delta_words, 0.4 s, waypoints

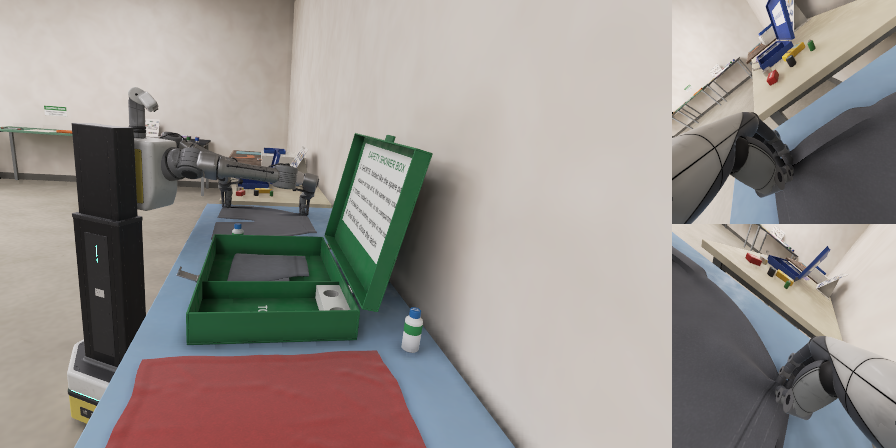R -140 541 2150, -1 100 2, -20 -2 98, 0, tips 19 50 129, 24 65 134, 7 66 134, -11 64 131. L -566 541 2188, 0 100 2, 22 2 -97, 0, tips 18 -46 131, 24 -62 134, 6 -63 134, -11 -62 131. Base. Camera 557, 2 26 96, 100 -8 0

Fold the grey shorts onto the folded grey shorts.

R right 2 down 2 near 6 tipaway 0t503528484i497478491m499489496r500499500 L near 6 tipnear 1t503470484i498520491m500511496r500503500 B500500500
